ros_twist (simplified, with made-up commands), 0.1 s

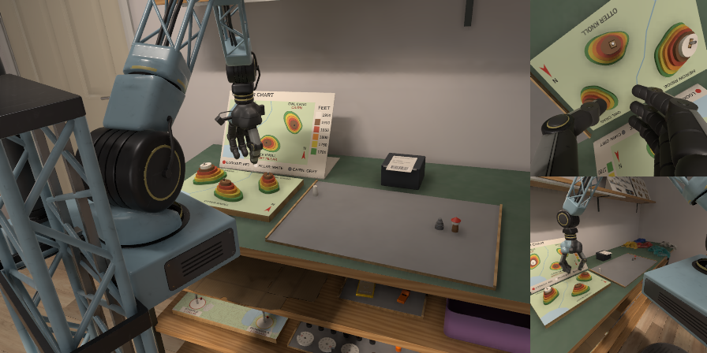R 616 374 137, 2 5 -100, 25 97 6, 39, tips 0 -32 176, 30 30 178, 0 30 178, -30 30 178. Base. Camera -219 -661 661, 59 69 -42, 73 -68 -9

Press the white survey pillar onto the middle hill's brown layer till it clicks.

twist: {linear: {x: 0.105, y: -0.237, z: 0.002}, angular: {x: 0.09, y: -0.04, z: -1.49}}
gripper: {position: 0.039}
thumb: {thumb_x: 0.000, thumb_y: 0.000, thumb_z: 0.000}
index: {index_x: 0.000, index_y: 0.000, index_z: 0.000}
middle: {middle_x: 0.000, middle_y: 0.000, middle_z: 0.000}
ring: {ring_x: 0.000, ring_y: 0.000, ring_z: 0.000}
cmd_vel: {linear: {x: 0.000, y: 0.000}, angular: {z: 0.00}}
